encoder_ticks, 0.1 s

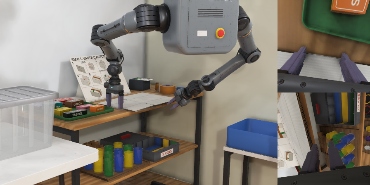R joints 42 49 -96 97 15 -29 -25, 513 -167 -2, 72 32 -62, -55 -29 -79, 24. L joints 75 21 -107 63 -64 -2 68, 556 183 19, 0 0 -100, 91 42 0, 80. Torso joints 559. Base. Camera -1670 1111 551, 88 -43 -19, -43 -90 1
2520,2602,957,3150,2215,1717,1760,24,2904,2291,833,2766,1322,2020,2822,80,559,0,0,2048

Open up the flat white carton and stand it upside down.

2529,2583,965,3127,2194,1719,1772,24,2905,2286,814,2769,1333,2021,2834,80,559,0,0,2048
